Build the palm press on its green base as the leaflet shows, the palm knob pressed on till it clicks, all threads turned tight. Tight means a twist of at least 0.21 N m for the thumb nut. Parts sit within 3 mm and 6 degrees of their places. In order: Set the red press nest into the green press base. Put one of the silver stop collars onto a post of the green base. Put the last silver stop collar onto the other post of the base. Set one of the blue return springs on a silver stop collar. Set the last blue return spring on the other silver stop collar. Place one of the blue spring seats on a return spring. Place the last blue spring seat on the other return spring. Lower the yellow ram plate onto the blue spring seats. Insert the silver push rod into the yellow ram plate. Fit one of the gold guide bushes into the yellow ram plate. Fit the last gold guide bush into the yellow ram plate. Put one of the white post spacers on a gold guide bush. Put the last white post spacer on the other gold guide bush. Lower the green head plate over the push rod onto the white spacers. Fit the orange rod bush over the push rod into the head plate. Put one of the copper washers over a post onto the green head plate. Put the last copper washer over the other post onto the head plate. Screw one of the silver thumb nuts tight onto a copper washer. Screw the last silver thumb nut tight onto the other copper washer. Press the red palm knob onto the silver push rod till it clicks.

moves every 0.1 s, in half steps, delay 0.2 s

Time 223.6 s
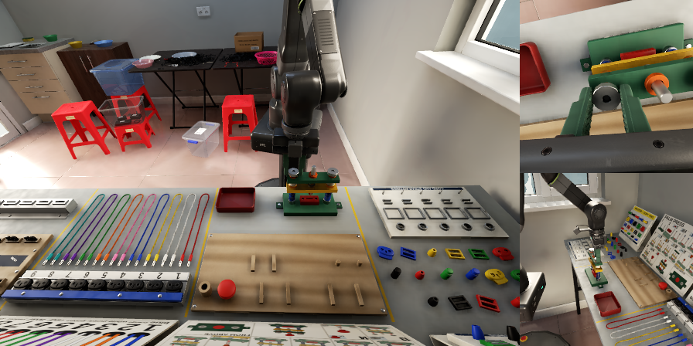C540 R518604374500600500599500486028e527474432

R500498500500552500500
R500498500500586500500
R500498500500600500500
R500498500500602500500
R500498502500602500500
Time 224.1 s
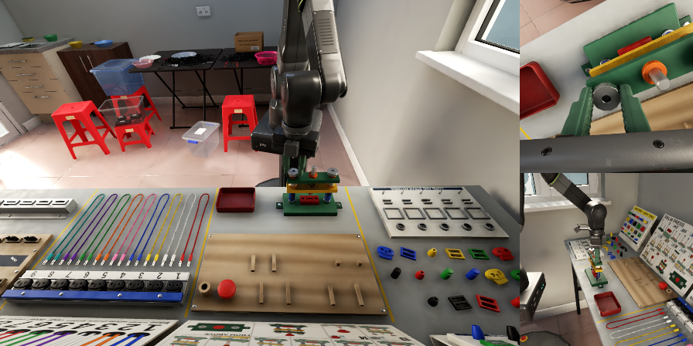C540 R518604374500600500588500453028e527474432

R500498502500604500500
R500498502500604500500
R500498502500602500500
R500498502500602500500
R500498502500602500500
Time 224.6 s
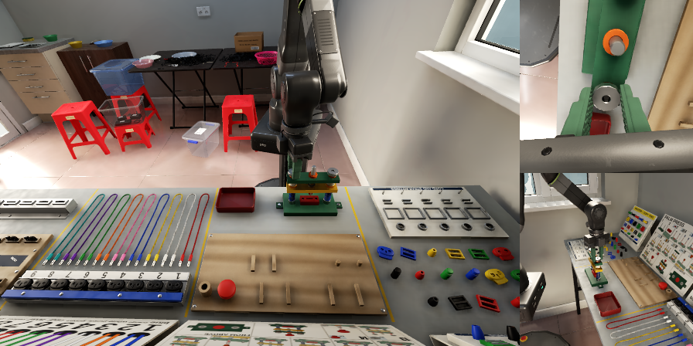C540 R518604374501600500511500401028e527474432

R500498502500602502500
R500498502500602502500
R500498502500604500500
R500498502500604500500
R501498504500602500500
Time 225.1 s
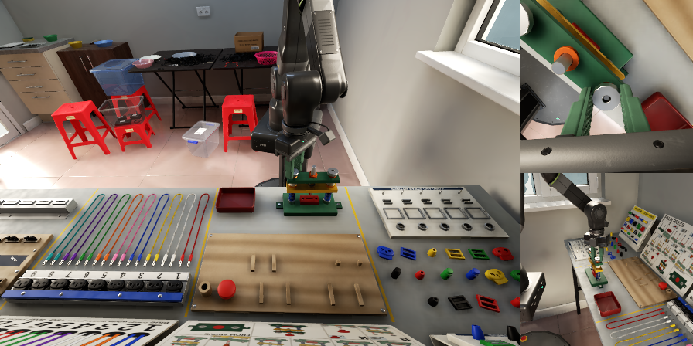C540 R518604373500600500425500433028e527474432

R501498504500596500500
R501498504500578500500
R501498504500562500500
R501498504500554500500
R501498504500554500500
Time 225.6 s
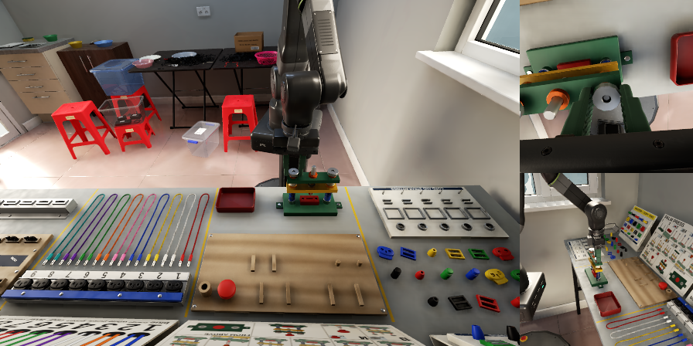C540 R518604373500600500401500516028e527474432

R501498504500554500500
R503498503500554500500
R503498503500554502500
R503498503500554500500
R503498503500554500500
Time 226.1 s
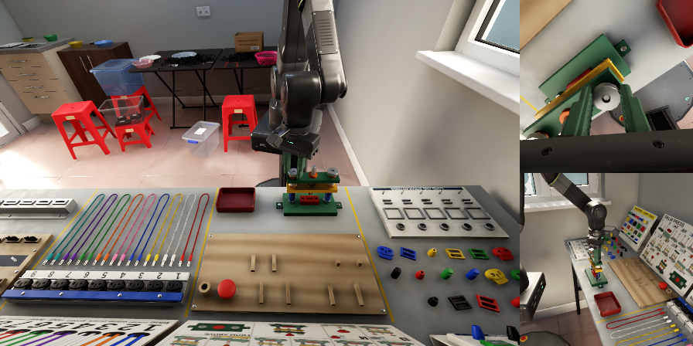C540 R517604373500600500421500561028e527474432

R502498502500550500500
R500498502500530500500
hold
hold
hold
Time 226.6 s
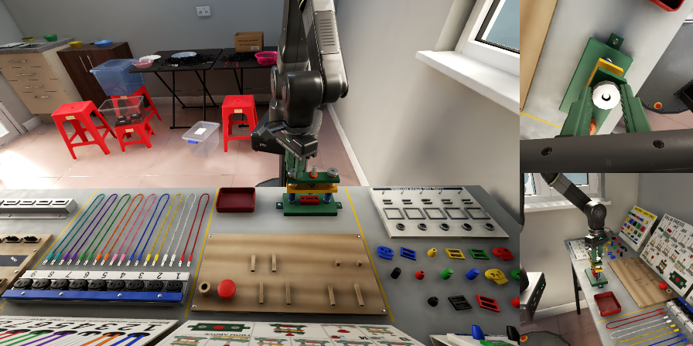C540 R518604374499600500452499588029e527474432

hold
hold
R498500500
hold
hold
R498500500500500500500
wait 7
R498500500500500500510
R498500500500500500508
hold
hold
R500498502
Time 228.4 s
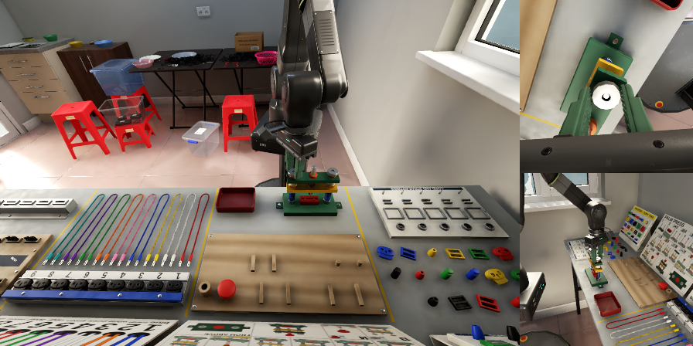C540 R518604374500600500452499588039e527474431

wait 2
R498462500
R492428493
R477430468498498500500
R457456438500494500500
R445492418500494500500
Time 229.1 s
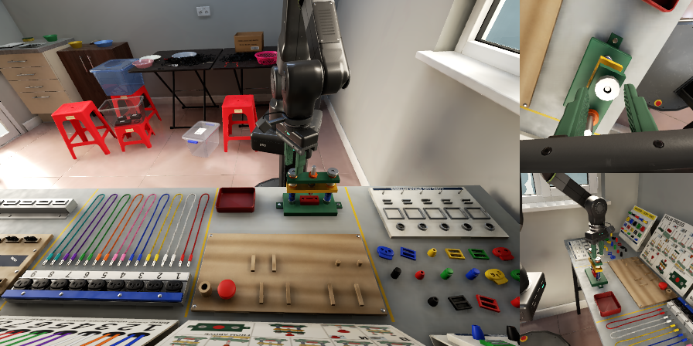C540 R517596373500600500452499588037e526472437

R442520413500494500513
R442536413500494500500
R442540415498494500500
R442544417498494500500
R444546416498494500500
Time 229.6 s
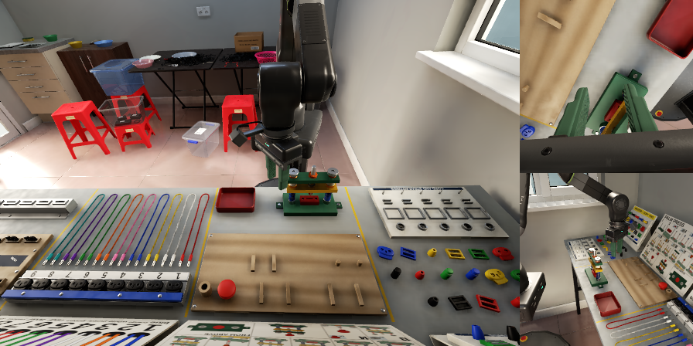C540 R503595352500600501447500585037e521478422

R444548416498494500500
R445548418498496500500
R445548418498496500500
R447548418498494500500
R448550422498494502500
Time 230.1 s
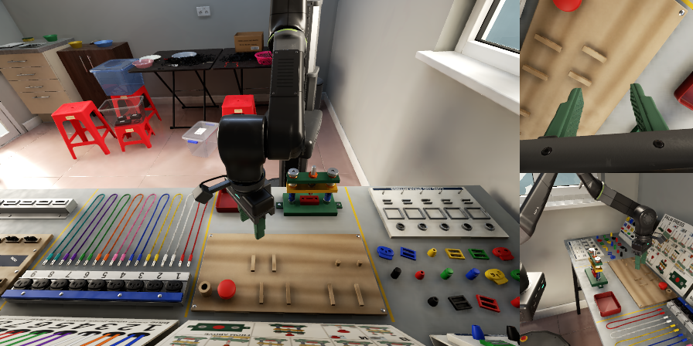C540 R488608329500600500443500582050e513495399

R451550429500494502500
R466544448500496500500
R479534470498498500500
R491516488
hold
